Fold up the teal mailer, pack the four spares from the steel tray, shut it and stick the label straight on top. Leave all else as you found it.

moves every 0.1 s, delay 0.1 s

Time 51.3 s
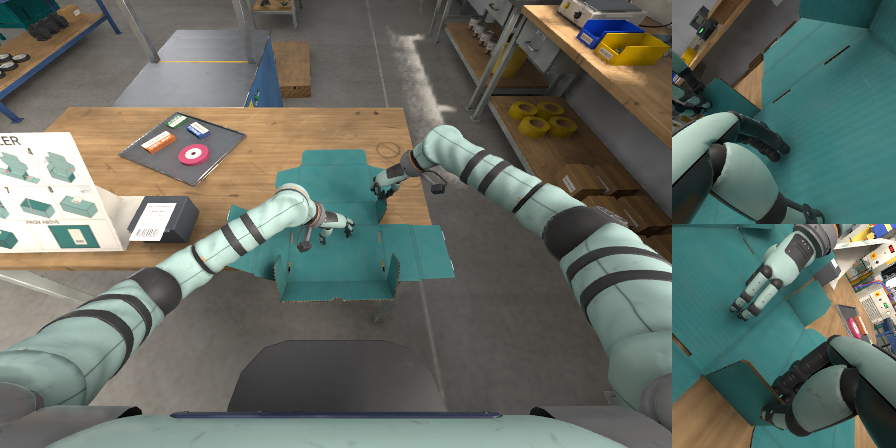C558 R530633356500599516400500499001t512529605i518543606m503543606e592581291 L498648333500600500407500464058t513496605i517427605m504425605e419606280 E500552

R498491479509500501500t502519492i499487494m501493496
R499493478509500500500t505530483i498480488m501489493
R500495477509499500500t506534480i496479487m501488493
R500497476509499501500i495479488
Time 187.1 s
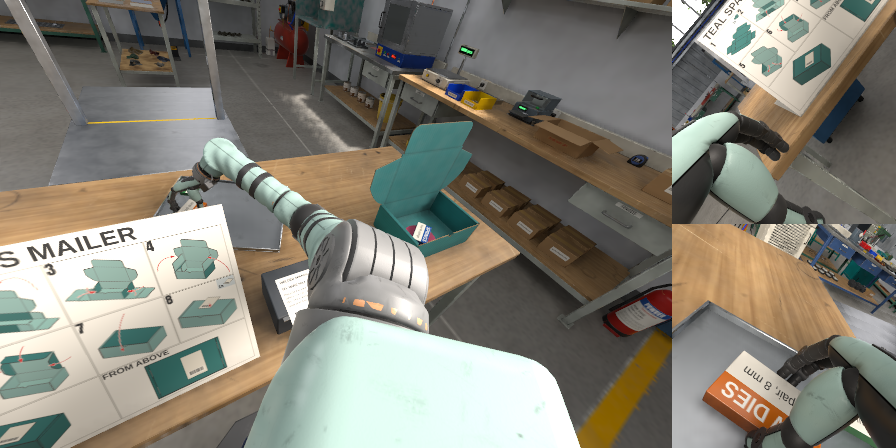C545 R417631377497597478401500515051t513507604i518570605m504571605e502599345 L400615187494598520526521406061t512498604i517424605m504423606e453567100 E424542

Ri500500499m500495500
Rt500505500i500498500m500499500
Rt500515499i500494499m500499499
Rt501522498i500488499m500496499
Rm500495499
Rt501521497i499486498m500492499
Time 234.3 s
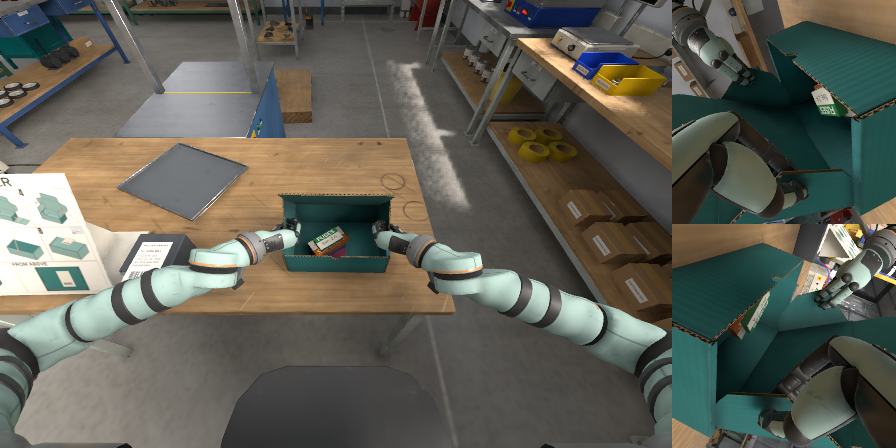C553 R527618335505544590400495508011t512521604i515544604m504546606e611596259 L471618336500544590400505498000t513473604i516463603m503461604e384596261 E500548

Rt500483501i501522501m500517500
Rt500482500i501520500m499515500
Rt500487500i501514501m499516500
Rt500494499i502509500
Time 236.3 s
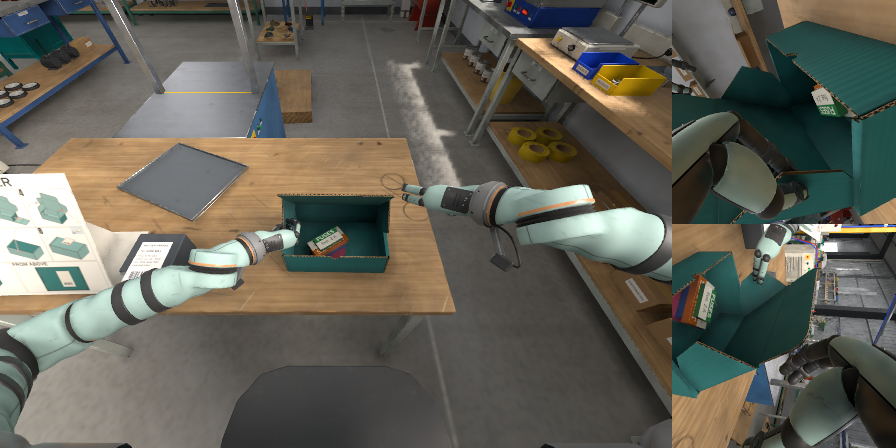C553 R539585330505574567405483525064t513501605i518578605m503577606e625559263 L470618336500544590400505498000t513474604i516464603m503462604e384596261 E500548

R465473506485506507500
R460480507485505508500
R457486509485505508500
R457492510485506507500
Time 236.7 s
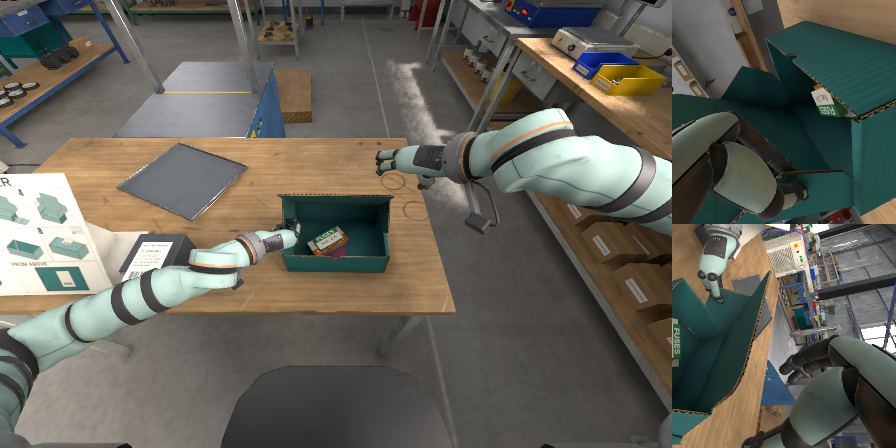C553 R523576333501588547410480538064t513501605i518578605m503577606e612557283 L470618336500544590400505498000t513474604i516464603m503462604e384596261 E500548

R457497510485506507500
R457500510486505508500
R457504511486505508500
R459507512486506508500
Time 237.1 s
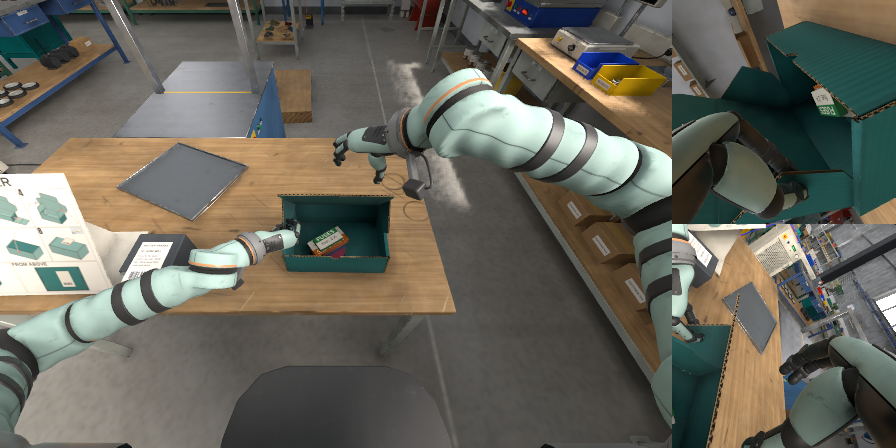C553 R504577337494596526416481550064t513501605i518578605m503577606e595557297 L471618336500544590400505498000t513474604i516464603m503462604e384596261 E500548

R462509511487506508500
R467511507488504507500
R481514499493502504500
R494514493
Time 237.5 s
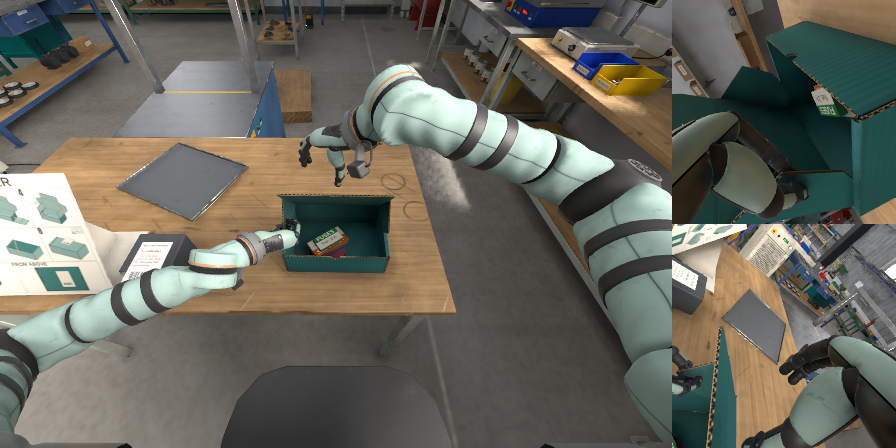C554 R490582339487599509421484559064t513501605i518578605m503577606e584560302 L471618336500544590400505498000t513474604i516464603m503462604e384596260 E500548

R500509493
hold
hold
Lt503489497i500508496m501505498
Lt503487496i500509495
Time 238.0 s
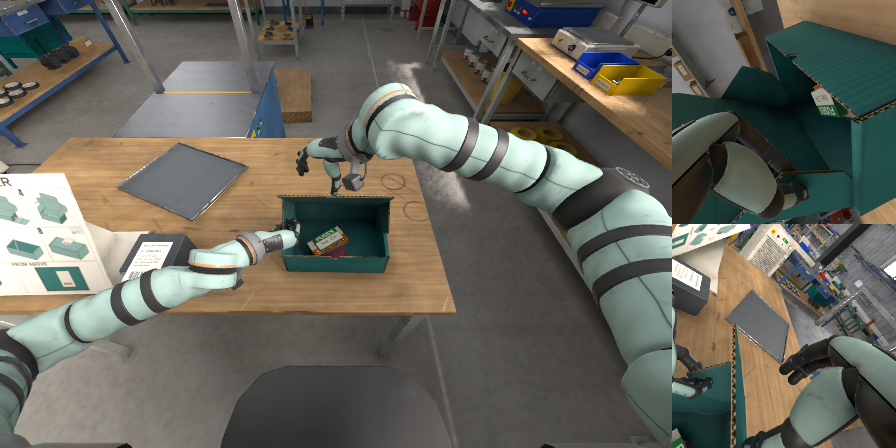C553 R490585338486599510421483559064t513501605i518578605m503577606e584562302 L470618336500544590400505498000t513474604i516464603m503462604e384596261 E500548

Lm500505497
Lt502493498i500505498m499503498
Lt500501500i500500501m499500500
Li500499500m501499500
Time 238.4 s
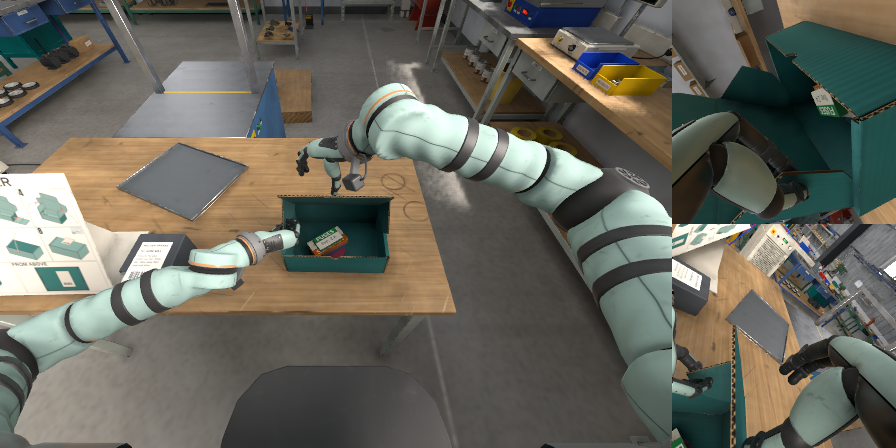C553 R490585338486599510421483559064t513501605i518578605m503577606e584562302 L470618336500544590400505498000t512474604i516463603m503462604e384596260 E500548

Lt500501500i500499501m501498500
Lt500502500i500498501m500498500
Lt500503500i500496501m500497500
Lt500508500i500485501m500487500
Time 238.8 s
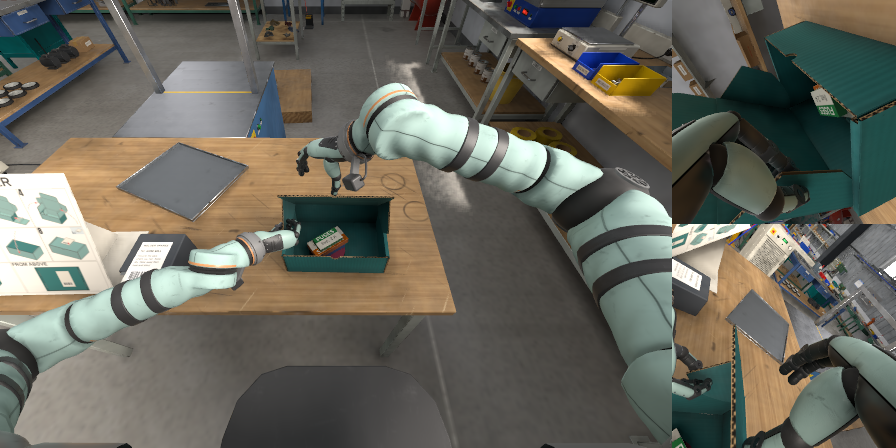C553 R490585338486599510421483559064t512501605i518578605m503577606e584562302 L470618336500544590400505498004t512477604i516461604m503459605e384596260 E500548

Lt501512500i500479501m500483501
Lt501515500i500476500m500482500
Rt501499500 Lt500513501i501480500m500482501
Lt500507500m500487500
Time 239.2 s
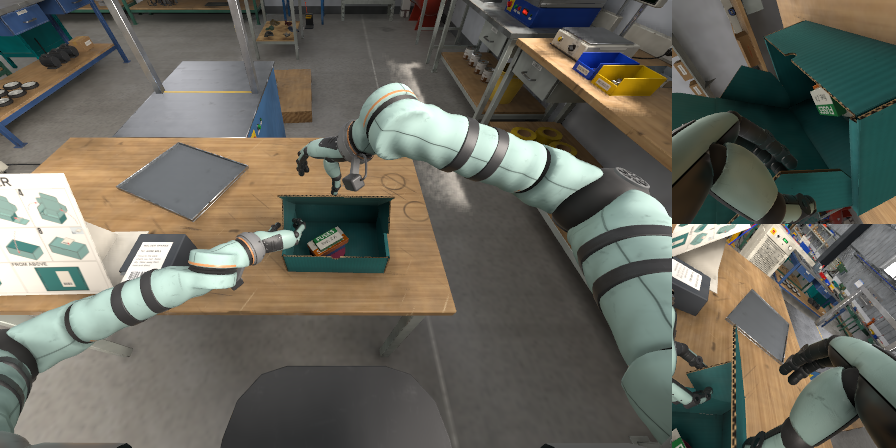C554 R490585338486599510421483558064t512501605i518578605m503577606e584562302 L470618336500544590400505498038t513490604i517439606m503441605e384596260 E500548

Lt500501500
Lt500498500
Lt500497500
hold
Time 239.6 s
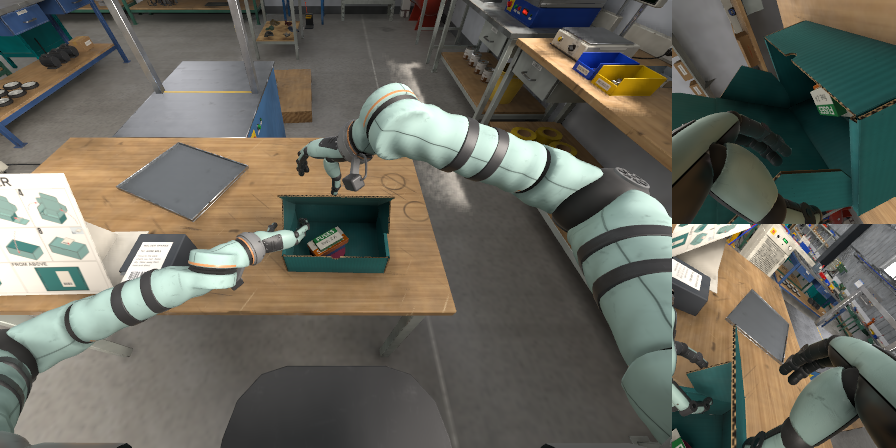C554 R490585338486599510421483558064t512501605i518578605m503577606e584562301 L470618336500544590400505498049t513492604i517430606m503430605e384596260 E500548

Rt502499500
L501497495
L501493488
L500491484
L500491482
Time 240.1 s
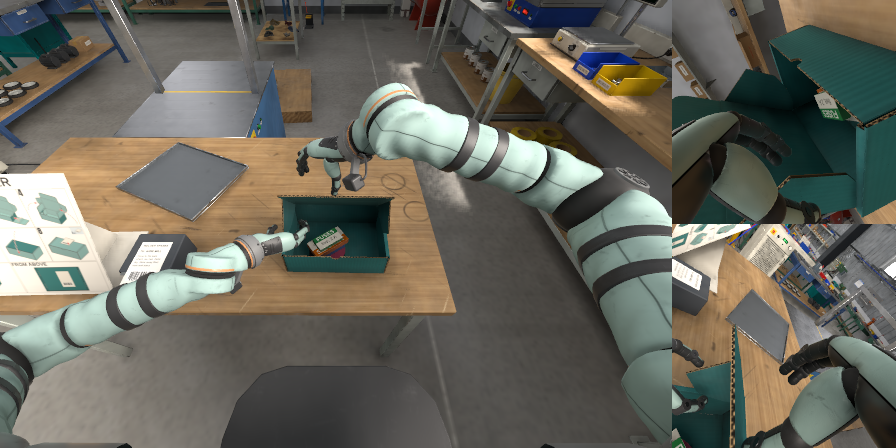C554 R490585338486599510421483558064t513501605i518578605m503577606e584562301 L470616331500544590400505498048t513491604i517430606m503430605e383596258 E500548

L500494484501504500500
L498500488503510499500
L496505492504515499500
L495507494504517499500
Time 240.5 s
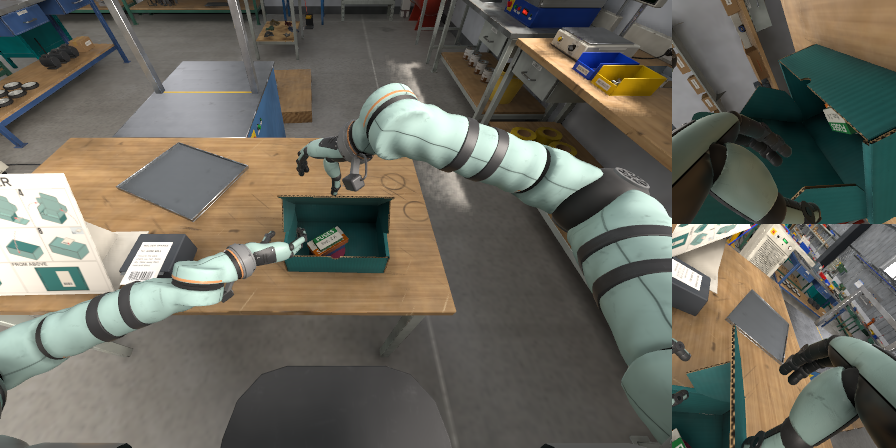C553 R490585338486599510421483558064t513501605i518578605m503577606e584562302 L470616326513541590401506511048t513491604i517430606m503430605e378590255 E500548

L494508497504517499500
L494508501505518499500
L495507505505518499500
L495506507504517499500
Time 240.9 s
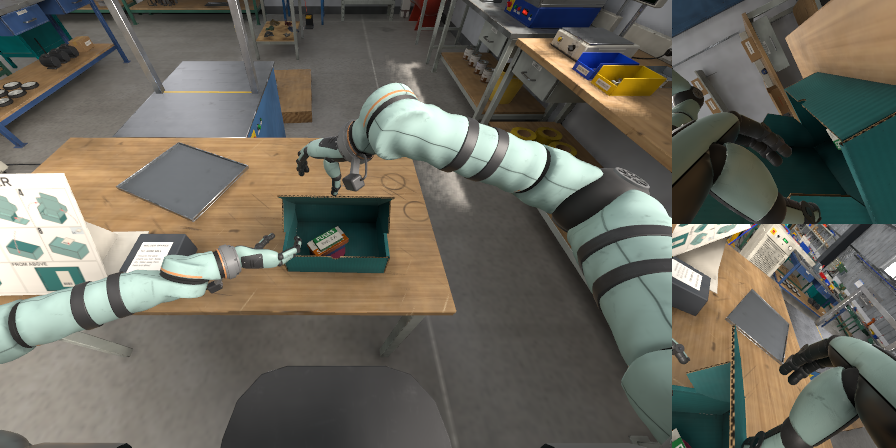C553 R490585338486599510421483558064t513501605i518578605m503577606e584562302 L468620327537534586407506538048t513491604i517430606m503430605e374581259 E500548

L495505509504517499500
L494505509504518499500
L495505508504518499500
L495505507504518499500
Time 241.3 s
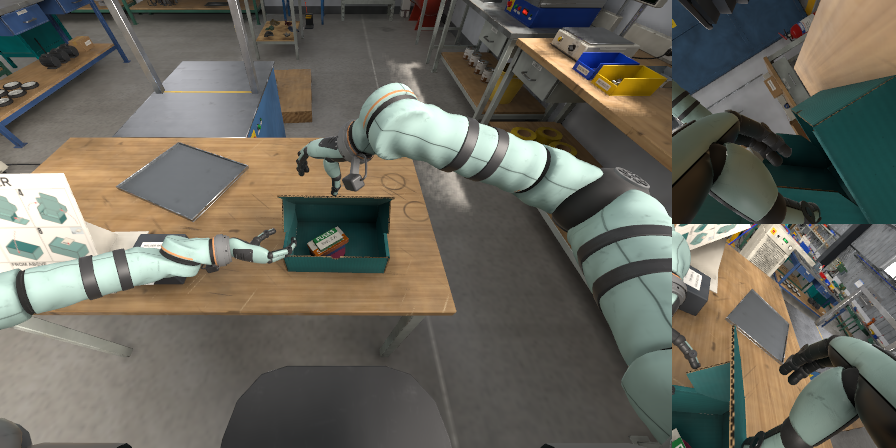C554 R490585338486599510421483558064t513501605i518578605m503577606e584562301 L466623330560528575421504561048t513491604i517430606m503430605e376574268 E500548

L495506507504517499500
L495507506504517499500
L496506505504516499500
L498505506503512499500
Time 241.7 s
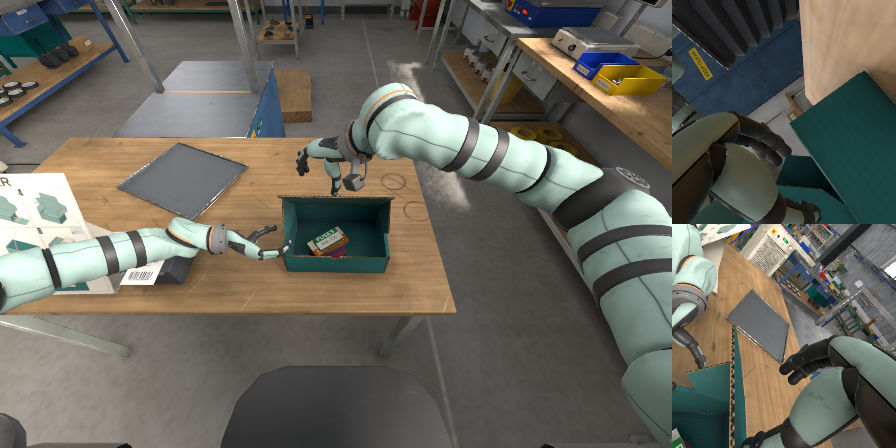C554 R490585338486599510421483558064t513501605i518578605m503577606e584562301 L464626333578522559439501580048t513491604i517430606m503430605e382575275 E500548

L502504507501507500500
L507504508
L508506508
Rt501500499 L506508507501500500500
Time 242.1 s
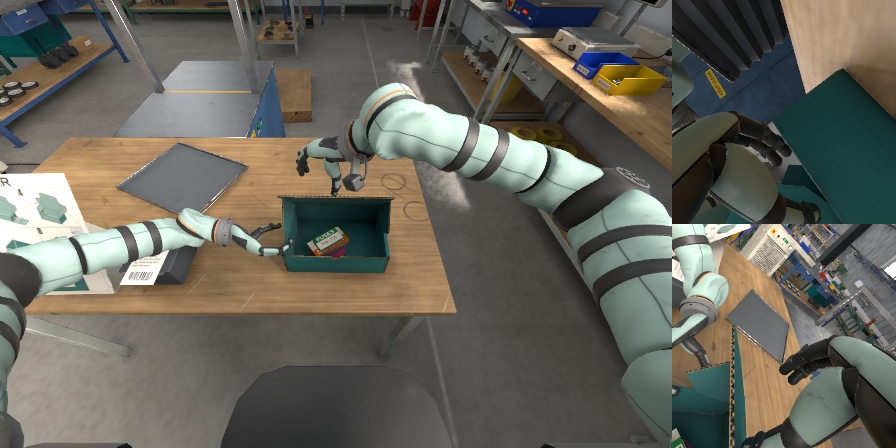C554 R490585338486599510421483558064t513501605i518578605m503577606e584562301 L466629336582521554445500583048t513491604i517430606m503430605e387578280 E500548

L504507504
R501499499
hold
Li503502500
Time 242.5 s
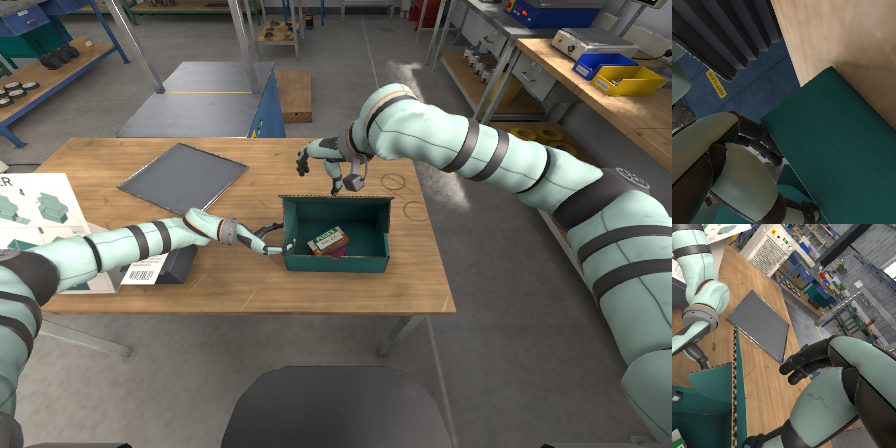C553 R490585338486599510421483558064t513501604i518578605m503577606e584563302 L467630338582521553445501584049t513491604i515429605m503430605e389579282 E500548

Rt501499501
R501503496500503500500 Li504503500
R501510490500507500500t500499501
R501515486500509500500 Li505503500
